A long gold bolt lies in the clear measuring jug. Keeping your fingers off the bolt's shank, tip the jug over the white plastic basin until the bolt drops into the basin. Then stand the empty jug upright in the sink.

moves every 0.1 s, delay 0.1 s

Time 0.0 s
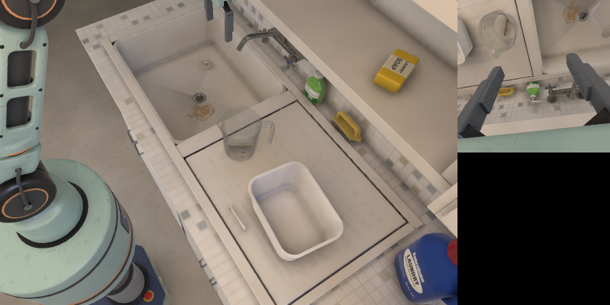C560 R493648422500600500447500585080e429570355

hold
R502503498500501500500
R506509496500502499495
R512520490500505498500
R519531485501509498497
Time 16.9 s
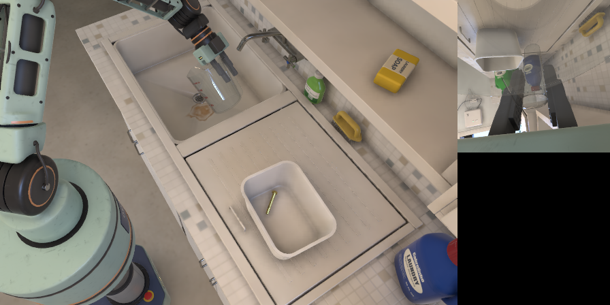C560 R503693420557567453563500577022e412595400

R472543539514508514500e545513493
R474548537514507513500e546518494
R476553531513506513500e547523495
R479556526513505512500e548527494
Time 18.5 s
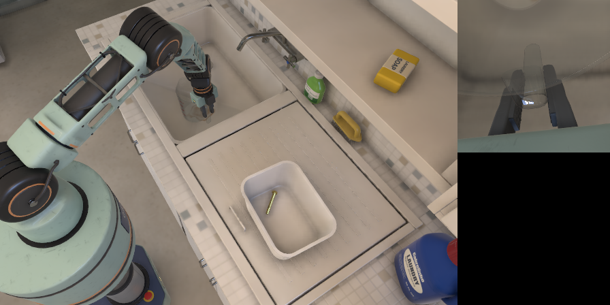C560 R480772446510599488577500564022e457636399

Re501501500
hold
R500499500
hold
R500501500501500501500
R500503500
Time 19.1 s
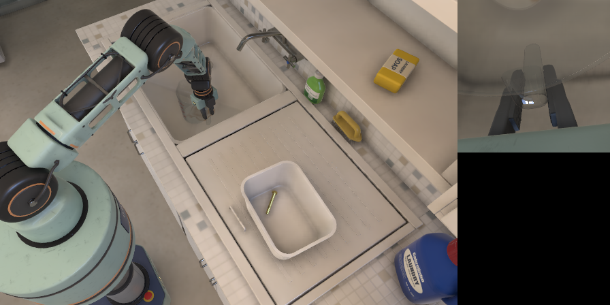C560 R480773446510599488577500564022e457637399

R500505500
R499505500
R499506500
R499506500
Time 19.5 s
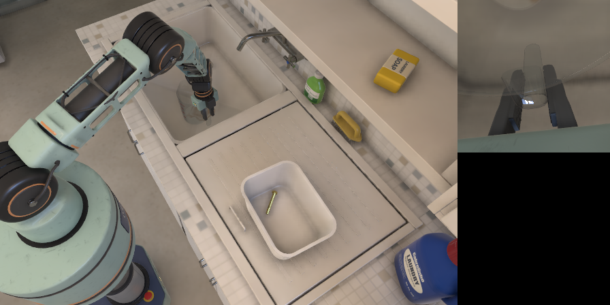C560 R480775446509599489577500563022e458639399

R500499500
hold
hold
hold
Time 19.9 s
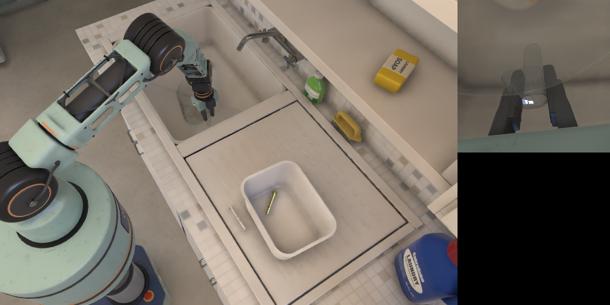C560 R480775446509599489577500564022e458639399

hold
hold
R499499500500500500534
hold
hold
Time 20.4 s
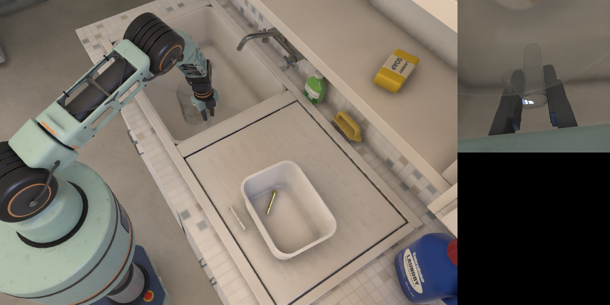C560 R480775446509599489577500564022e458640399

R500500499
hold
hold
hold
